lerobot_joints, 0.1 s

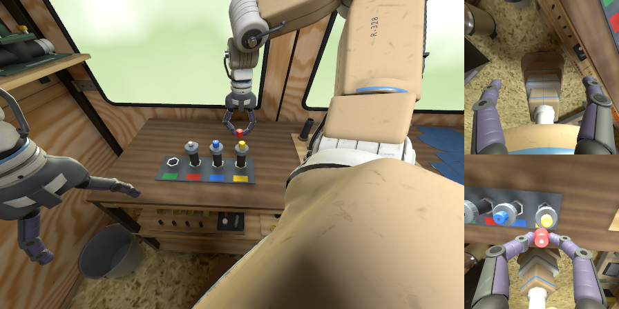R joints -17 135 16 116 -61 33 -78, 326 -428 213, 0 -1 -100, -79 -61 1, 17, tips 0 -17 145, 0 16 146. L joints 135 -12 -107 81 -71 45 -86, 347 -2 253, 0 0 -100, 0 -100 0, 126, tips 0 75 146, 0 -74 147. Torso joints 431. Base. Head -52 45. Camera 78 -67 542, 43 -56 -71, -79 -62 0
{"right_j1.pos": -16.7, "right_j2.pos": 135.1, "right_j3.pos": 16.3, "right_j4.pos": 116.1, "right_j5.pos": -61.3, "right_j6.pos": 32.8, "right_j7.pos": -78.4, "right_grip.pos": 13, "right_thumb_x.pos": 0.0, "right_thumb_y.pos": -17.3, "right_thumb_z.pos": 144.7, "right_index_x.pos": 0.0, "right_index_y.pos": 16.2, "right_index_z.pos": 145.7, "left_j1.pos": 134.7, "left_j2.pos": -11.6, "left_j3.pos": -106.6, "left_j4.pos": 80.9, "left_j5.pos": -70.8, "left_j6.pos": 44.7, "left_j7.pos": -86.0, "left_grip.pos": 100, "left_thumb_x.pos": 0.0, "left_thumb_y.pos": 74.6, "left_thumb_z.pos": 146.0, "left_index_x.pos": 0.0, "left_index_y.pos": -74.0, "left_index_z.pos": 146.6, "t1.pos": 430.6, "forward.pos": 0.0, "left.pos": 0.0, "turn_left.pos": 0.0, "pan.pos": -52.0, "tilt.pos": 45.0}

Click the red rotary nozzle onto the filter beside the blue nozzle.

{"right_j1.pos": -16.5, "right_j2.pos": 135.0, "right_j3.pos": 16.2, "right_j4.pos": 116.2, "right_j5.pos": -61.4, "right_j6.pos": 32.8, "right_j7.pos": -78.5, "right_grip.pos": 1, "right_thumb_x.pos": 0.0, "right_thumb_y.pos": 6.0, "right_thumb_z.pos": 133.0, "right_index_x.pos": 0.0, "right_index_y.pos": -19.6, "right_index_z.pos": 124.8, "left_j1.pos": 134.7, "left_j2.pos": -11.7, "left_j3.pos": -106.6, "left_j4.pos": 80.9, "left_j5.pos": -70.9, "left_j6.pos": 44.7, "left_j7.pos": -85.9, "left_grip.pos": 100, "left_thumb_x.pos": 0.0, "left_thumb_y.pos": 74.6, "left_thumb_z.pos": 146.0, "left_index_x.pos": 0.0, "left_index_y.pos": -74.0, "left_index_z.pos": 146.6, "t1.pos": 430.6, "forward.pos": 38.0, "left.pos": 28.7, "turn_left.pos": 0.1, "pan.pos": -51.9, "tilt.pos": 45.0}
